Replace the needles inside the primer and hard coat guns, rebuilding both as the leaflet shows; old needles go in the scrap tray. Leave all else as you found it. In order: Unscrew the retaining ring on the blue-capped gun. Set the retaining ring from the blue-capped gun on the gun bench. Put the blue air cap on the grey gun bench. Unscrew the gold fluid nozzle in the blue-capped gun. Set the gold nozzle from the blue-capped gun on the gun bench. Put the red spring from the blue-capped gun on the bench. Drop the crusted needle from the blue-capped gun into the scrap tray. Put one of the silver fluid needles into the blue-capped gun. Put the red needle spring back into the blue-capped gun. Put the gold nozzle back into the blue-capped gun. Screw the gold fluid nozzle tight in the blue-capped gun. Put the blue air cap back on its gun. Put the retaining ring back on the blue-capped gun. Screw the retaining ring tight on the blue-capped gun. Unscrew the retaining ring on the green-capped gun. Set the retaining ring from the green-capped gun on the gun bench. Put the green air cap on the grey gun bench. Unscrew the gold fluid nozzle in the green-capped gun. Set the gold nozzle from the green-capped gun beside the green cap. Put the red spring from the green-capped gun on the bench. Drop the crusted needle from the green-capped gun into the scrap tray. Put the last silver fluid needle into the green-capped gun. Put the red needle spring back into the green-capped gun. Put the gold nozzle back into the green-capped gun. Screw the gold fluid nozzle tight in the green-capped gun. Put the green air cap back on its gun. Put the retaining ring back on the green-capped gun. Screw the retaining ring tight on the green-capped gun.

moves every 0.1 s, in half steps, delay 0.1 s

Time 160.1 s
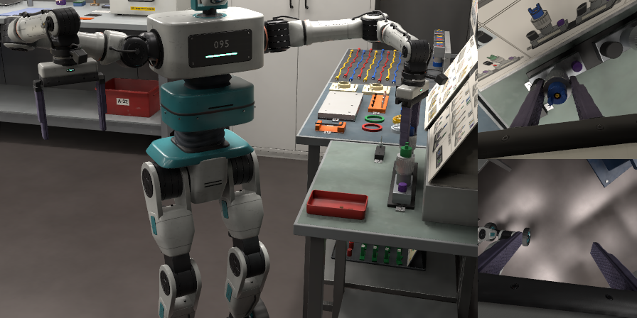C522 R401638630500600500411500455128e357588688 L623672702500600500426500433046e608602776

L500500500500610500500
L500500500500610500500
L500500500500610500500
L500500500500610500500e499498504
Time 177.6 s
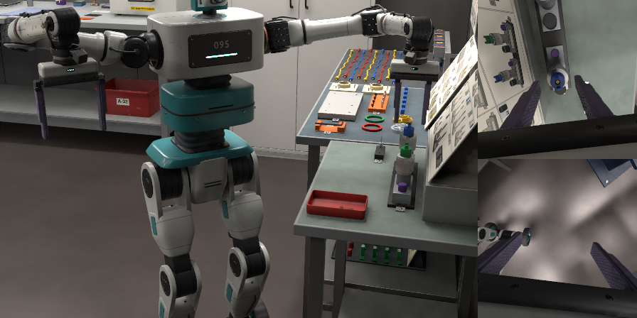C522 R401638630500600500411500455128e357588688 L622654699500600499405500530063e607596770

L474490416502522500500e483478418
L473502410500524500500e478486415
L473508410500524500500
L475512411500522498500
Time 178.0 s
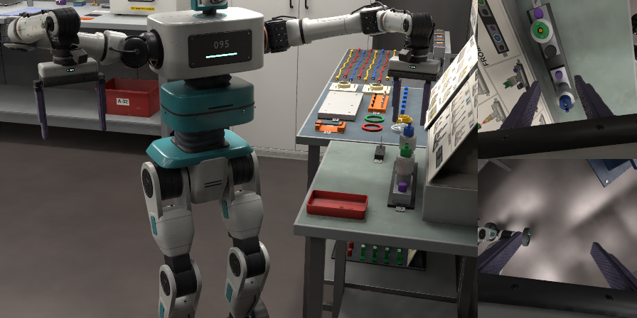C522 R401638630500600500411500455128e357588688 L616652681499600501411499546063e602593751

L476514415498522499500
L480512431498518499500
L487508450498512499500
L493504473498506499500
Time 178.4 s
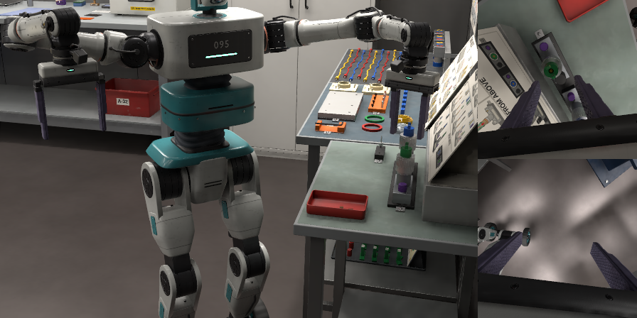C522 R401638630500600500411500455128e357588688 L611654664500600501419500559063e595594736

hold
L502500500500500500500
hold
hold
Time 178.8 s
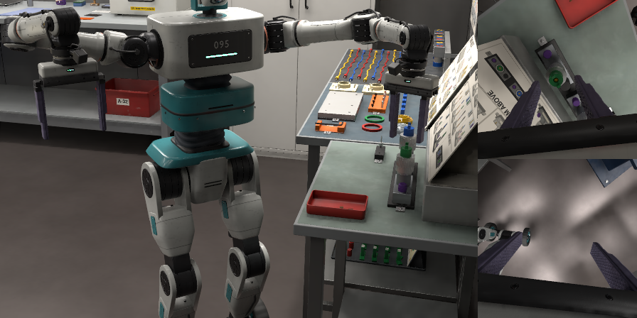C522 R401638630500600500411500455128e357588688 L611655662500600500420500560063e594594735

L502512500
L504526499
L504548499
L502562500
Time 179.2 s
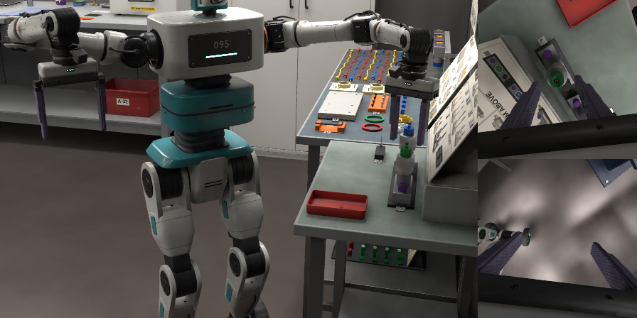C522 R401638630500600500411500455128e357588688 L611659662500600500420500560063e595597735

L500562500
L500552500e504520501
L500538500e502512500
L500522500e501506504
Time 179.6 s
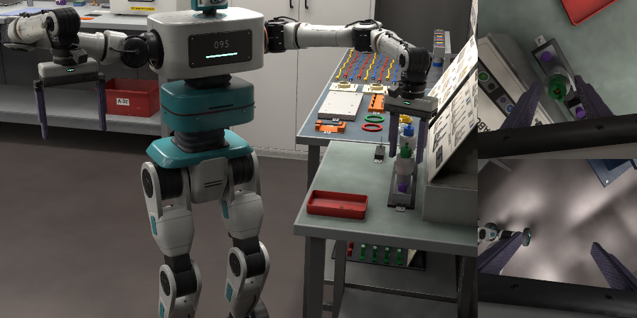C522 R401638630500600500411500455128e357588688 L611671662500600500420500560063e596602735

L500510500
hold
L500500500500500500460
L500500500500500500460
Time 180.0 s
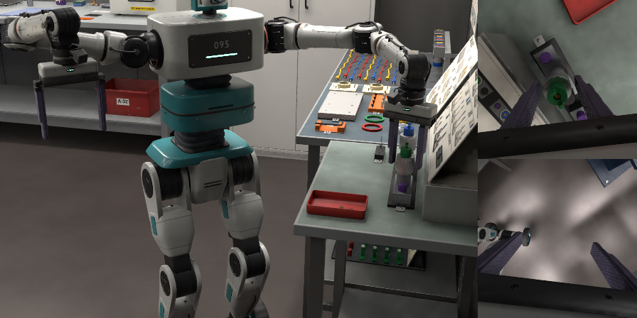C522 R401638630500600500411500455128e357588688 L612673662500600500420500560063e596602735

L500500500500500500460
hold
L500500500500500500460
L500500500500500500490
L500500500500500500490
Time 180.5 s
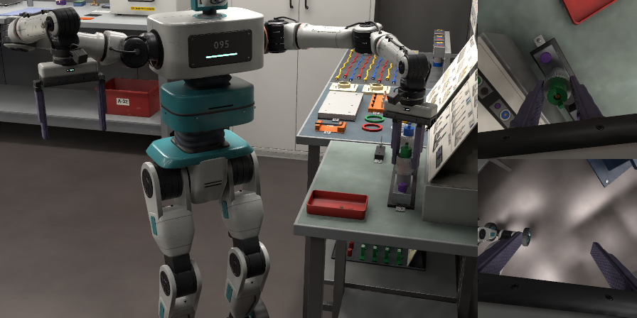C522 R401638630500600500411500455128e357588688 L612673662500600500420500560046e596602735

L500500500500500500490
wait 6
L500500500500458500500
L500500500500414500500
L500500500500396500500e500496498
L500500500500396500500
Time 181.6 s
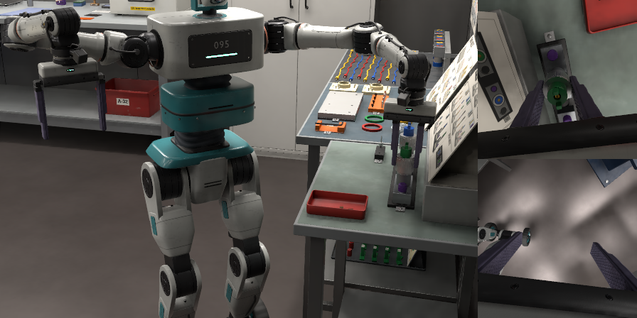C522 R401638630500600500411500455128e357588688 L611673662500600500401500514046e596602735

L502500500500396500500
L502500500500396500500e498492500
L502500500500396500500
L502500500500398500500
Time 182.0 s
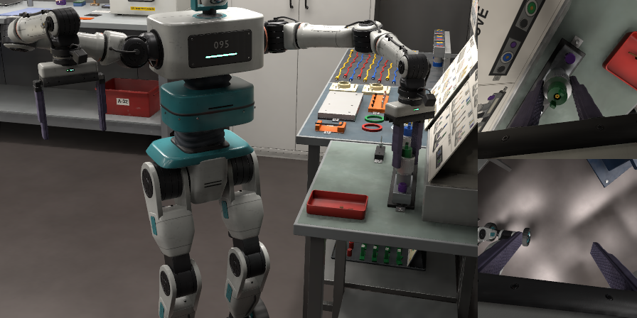C522 R401638630500600500411500455128e357588688 L611673662500600500420500440046e596601735

L502500500500398500500
L502500500500396500500e498492500
L502500500500396500500
L502500501500396500500
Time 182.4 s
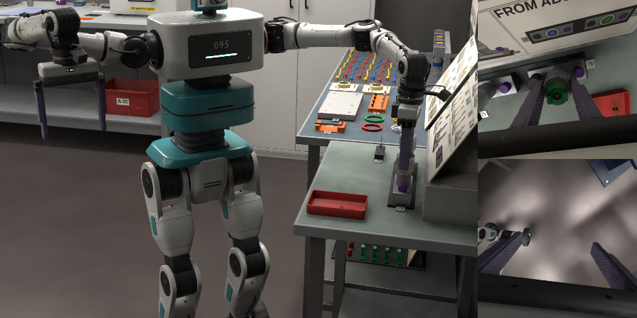C522 R401638630500600500411500455128e357588688 L611673662500600500485500401046e595600735

L502500501500398500500
L502500501500398500500
L502500501500396500500e500494498
L502500501500396500500
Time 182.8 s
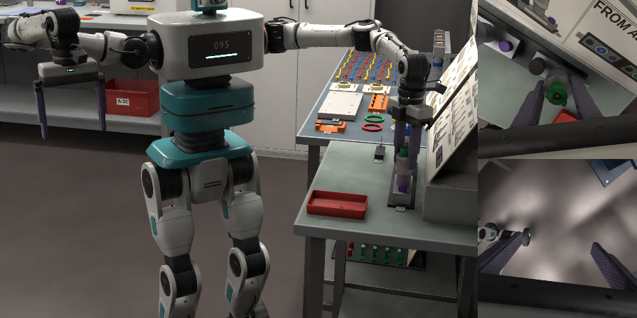C522 R401638630500600500411500455128e357588688 L611673661500600500559500419046e595600735

L502500501500396500500
L502500501500404500510e498490500
L502500501500440500500
hold
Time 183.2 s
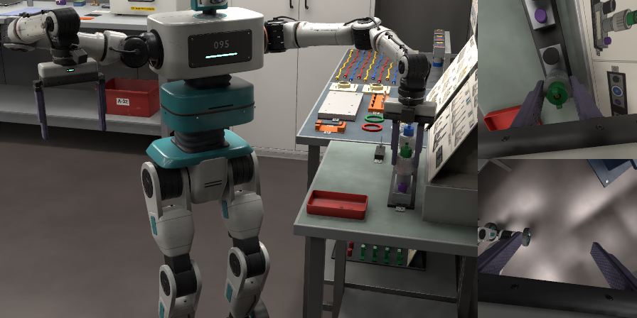C522 R401638630500600500411500455128e357588688 L612673661500600500596500471052e595599734

L500500502
L498500500500508500500
L500498500500546500500
L500500500500588500500
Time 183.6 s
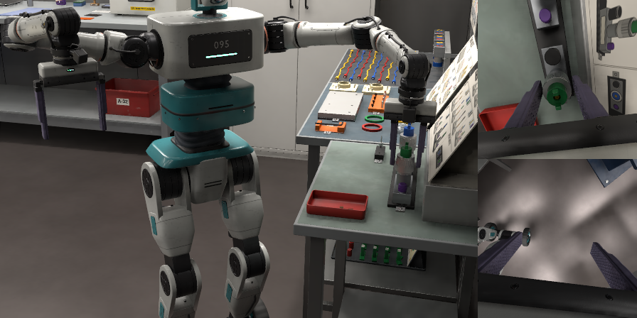C522 R401638630500600500411500455128e357588688 L612673662500600500591500459056e595599735

L500500500500608500500
L500500500500610500500
L500500498500610500500e500502498
L500500500500610500500
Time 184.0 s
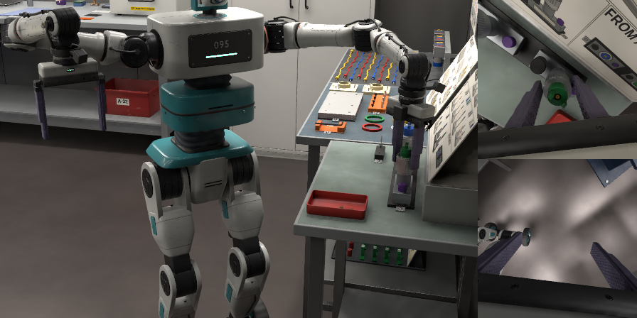C522 R401638630500600500411500455128e357588688 L612673662500600500532500405056e596600735

L500500500500610500500
L500502500500610500500e500502500
L500500500500610500500
L498498500500612500500
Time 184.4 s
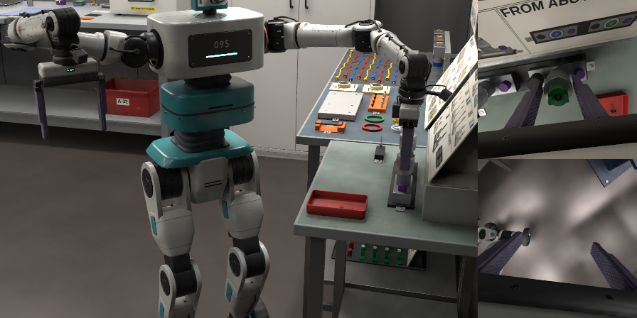C522 R401638630500600500411500455128e357588688 L612673661500600500451500413056e596601735

L498500500500612500500
L502500500500610500500e498498500
L502500500500610500500
L500500498500610498500
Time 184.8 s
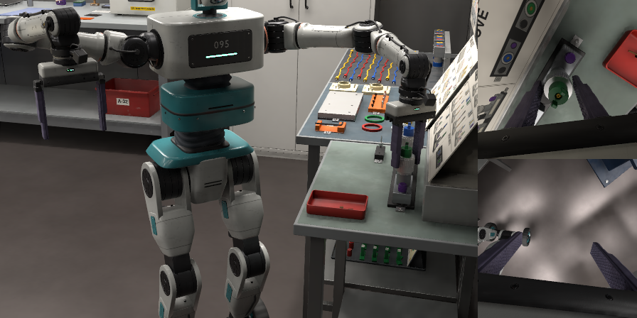C522 R401638630500600500411500455128e357588688 L612673662499600500402499478056e596602735

L498502500500610498500
L500500500500610500500e500500498
L500500500500610500500
L500500500500610498500
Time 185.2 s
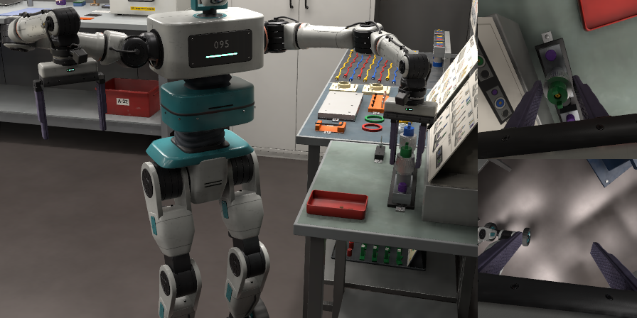C522 R401638630500600500411500455128e357588688 L612673661500600500418500558056e596602735

L500502502500610498500
L500500500500610500500e500500498
L500498500500610500500
L500498498500612500500
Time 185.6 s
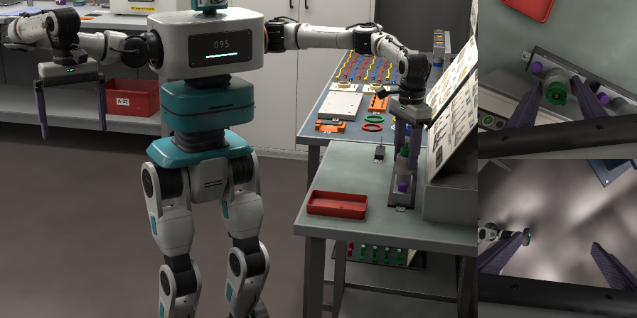C522 R401638630500600500411500455128e357588688 L612673662500600500488500599056e596603735

L500500500500612500500e499500496
L502500500500610500500
L500500500500610498500
L500500500500602500500
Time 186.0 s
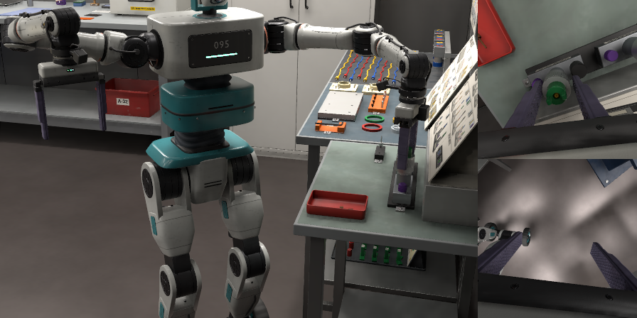C522 R401638630500600500411500455128e357588688 L612673662500600500566500575056e596604735

L500500500500564500500e500496498
hold
hold
L500500500500500500460
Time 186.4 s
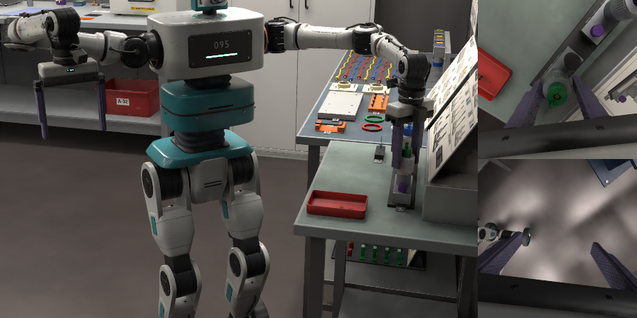C522 R401638630500600500411500455128e357588688 L611673662500600500584500554056e596603735

L502500500500500500460
L500500500500500500460
L500500500
L500500500500500500460
L502500500500500500490
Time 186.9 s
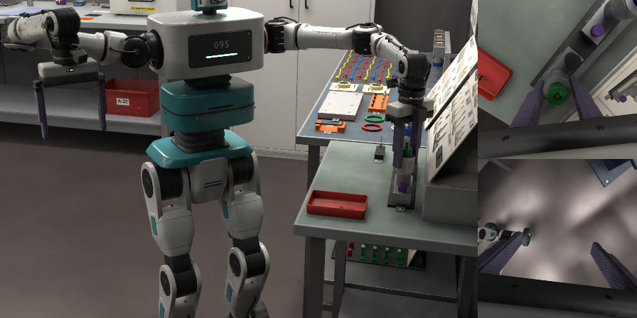C522 R401638630500600500411500455128e357588688 L611673662500600500585500553046e596604735

L502500500500500500490
L502500500500500500490
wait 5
L500500500500452500500
L500500500500406500500
L500500500500390500500e500498500
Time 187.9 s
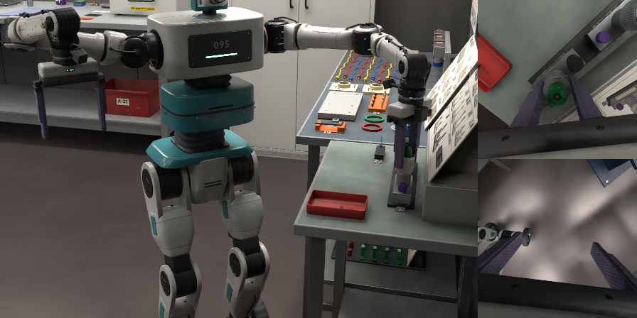C522 R401638630500600500411500455128e357588688 L611673662500600500561500579046e596604735

L500500500500390500500
L500500500500390500500
L500500500500390500500e499494504
L500500502500390500500
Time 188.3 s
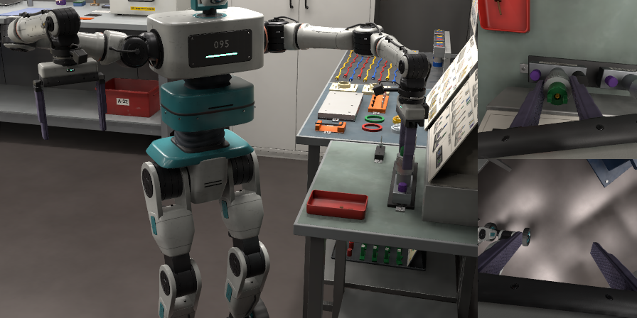C522 R401638630500600500411500455128e357588688 L611673661500600500483500599046e596603735

L500500502500390500500
L500500502500390500500e501492504
L500500502500390500500
L500500502500388500500
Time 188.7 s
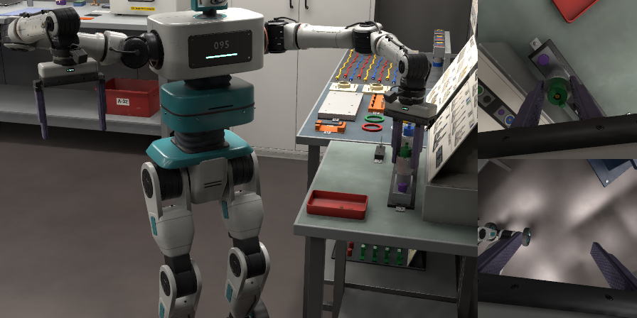C522 R401638630500600500411500455128e357588688 L611673661500600500416500554046e596602735

L500500502500388500500
L500500502500390500500e500496502
L500500502500390500500
L500500502500390500500
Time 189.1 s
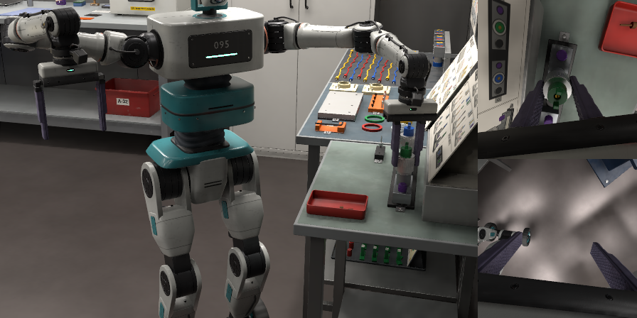C522 R401638630500600500411500455128e357588688 L611673661500600500404500473046e596602735

L500500502500390500500e500494500
L500500502500388500500
L500500502500388500500
L500500502500390500500e500494500
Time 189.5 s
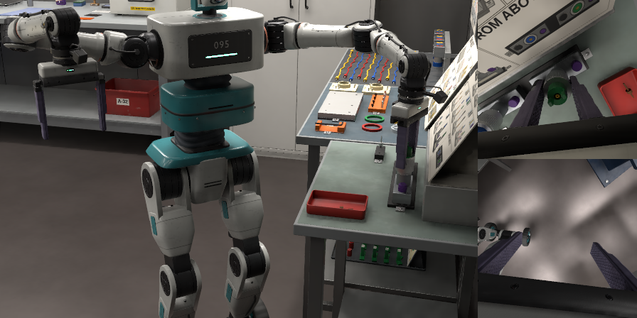C522 R401638630500600500411500455128e357588688 L612673661500600500456500410046e596601735

L500500502500390500500
L500500502500390500500
L500500502500390500500e499492502
L500500500500388500500
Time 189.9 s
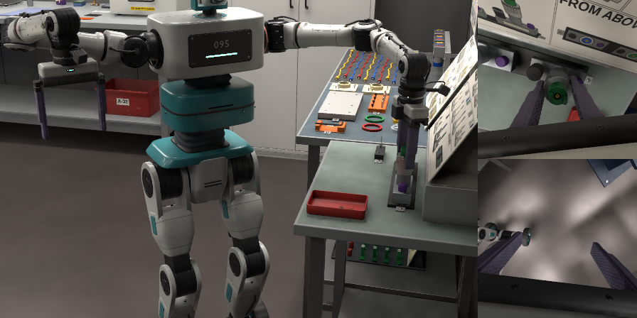C522 R401638630500600500411500455128e357588688 L612673662500600500536500407046e595600735

L500500500500388500500
L500500500500390500500
L500500500500398500510e498492500
L500500500500436500500
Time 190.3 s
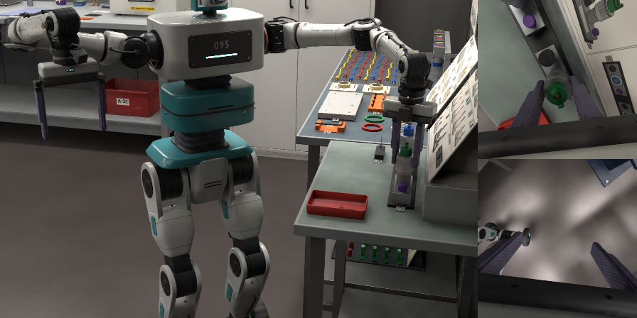C522 R401638630500600500411500455128e357588688 L611673662500600500593500463046e595599735

L500500500500476500500
hold
hold
hold
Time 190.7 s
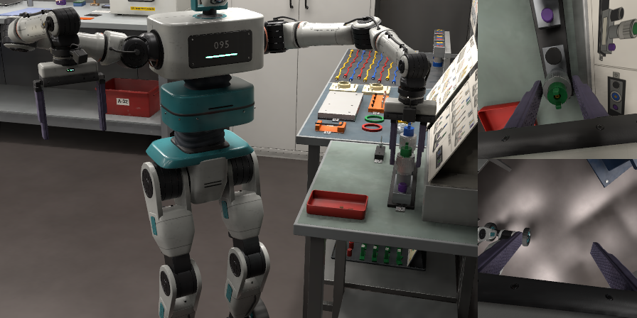C522 R401638630500600500411500455128e357588688 L612673662500600500596500473056e595599735

L500500500500510500500
L500500500500548500500
L500500500500588500500
L500500500500606500500
